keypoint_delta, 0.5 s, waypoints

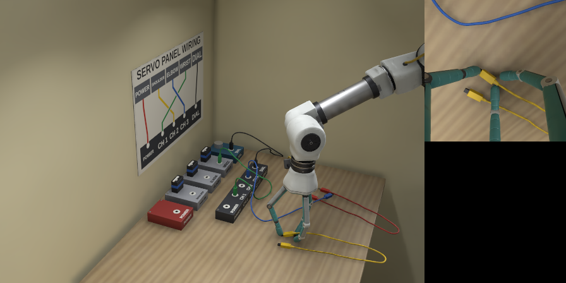R 224 815 1061, -2 100 0, 97 2 -24, 30, tips 0 -34 199, 13 8 199, -13 7 200. Base. Camera 1587, 0 46 89, 100 -1 0

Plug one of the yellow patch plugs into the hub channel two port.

R500501500520499496481499506t500500501i490495500m511495500
